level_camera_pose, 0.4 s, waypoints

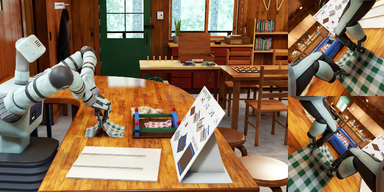R -201 555 1696, 2 100 9, 97 -4 25, 0, tips 13 26 105, 18 40 105, 3 37 105. L -202 556 1781, 2 100 -9, -98 4 20, 0, tips 13 -27 105, 18 -39 104, 4 -38 105. Base. Camera 1626, 0 24 97, 100 0 0
R450639674502600509597496525000t500500500i500500500m500500500 L450639695502600491402504520000t500500500i500500500m500500500 B500500500

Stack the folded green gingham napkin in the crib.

R455621675504600509596494526000t503530486i498483490m501492495 L455622697505600491402506519000t503470487i497519489m501509494
